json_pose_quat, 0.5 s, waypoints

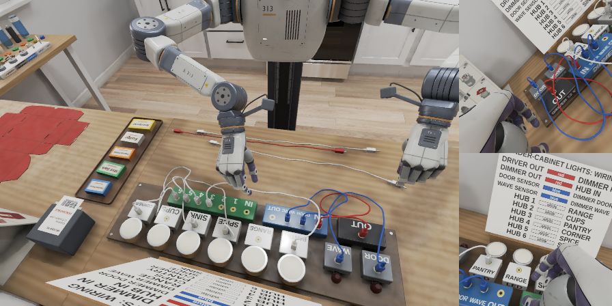R 673 -5 951, 12 38 -92, 98 -17 6, 13, tips 15 27 124, 15 67 125, 6 43 74, -10 40 66, -21 39 59. L 578 348 940, 4 2 -100, -97 22 -4, 14, tips 15 -26 124, 15 -67 125, 6 -44 74, -10 -40 66, -21 -39 60. Base. Camera 1011 91 1485, -61 -25 -75, -25 96 -12
{"right": {"position": [0.673, -0.005, 0.951], "rotation": [0.106, -0.744, -0.636, -0.175], "gripper": 0.013, "thumb": [0.015, 0.027, 0.124], "index": [0.015, 0.067, 0.125], "middle": [0.006, 0.043, 0.074], "ring": [-0.010, 0.040, 0.066], "little": [-0.021, 0.039, 0.059]}, "left": {"position": [0.578, 0.348, 0.940], "rotation": [0.023, -0.624, 0.781, -0.007], "gripper": 0.014, "thumb": [0.015, -0.026, 0.124], "index": [0.015, -0.067, 0.125], "middle": [0.006, -0.044, 0.074], "ring": [-0.010, -0.040, 0.066], "little": [-0.021, -0.039, 0.060]}, "base": [0.000, 0.000, 0.000]}

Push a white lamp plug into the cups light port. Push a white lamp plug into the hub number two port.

{"right": {"position": [0.521, -0.126, 0.939], "rotation": [-0.035, -0.756, -0.653, 0.025], "thumb": [0.015, 0.026, 0.125]}, "left": {"position": [0.508, 0.391, 0.894], "rotation": [0.151, -0.573, 0.799, 0.104], "ring": [-0.010, -0.041, 0.066]}}
